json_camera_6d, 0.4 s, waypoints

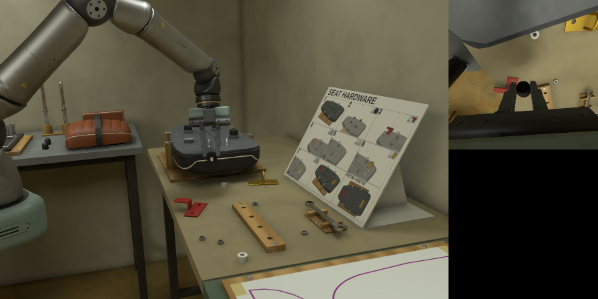R -35 8 1181, 6 100 -5, 100 -6 4, 24. Base. Camera 418, -4 -97 -25
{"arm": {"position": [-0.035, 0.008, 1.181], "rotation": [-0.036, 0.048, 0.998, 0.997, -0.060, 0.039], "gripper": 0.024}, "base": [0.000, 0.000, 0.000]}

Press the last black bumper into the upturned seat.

{"arm": {"position": [-0.064, -0.042, 1.236], "rotation": [0.233, -0.370, 0.899, 0.970, 0.019, -0.244], "gripper": 0.014}, "base": [0.000, 0.000, 0.000]}
